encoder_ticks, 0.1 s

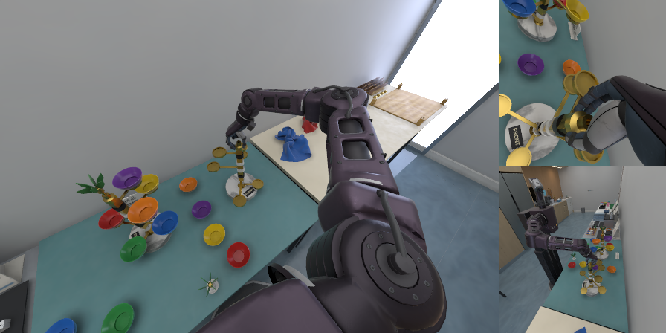R joints 95 56 -109 76 110 -55 -33, 544 -301 306, -15 -15 -98, 67 71 -22, 25, tips 13 19 104, 20 57 105, 6 58 105, -9 33 52, -17 33 47. Torso joints 782. Base. Head -36 49. Camera 114 -49 760, 53 -38 -76, -58 -81 0
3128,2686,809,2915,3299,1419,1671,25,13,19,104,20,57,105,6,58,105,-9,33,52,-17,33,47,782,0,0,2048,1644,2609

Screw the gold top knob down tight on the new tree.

3144,2691,788,2943,3253,1442,1794,11,14,31,101,19,52,104,5,53,104,-9,34,51,-17,33,45,782,0,0,2048,1645,2609
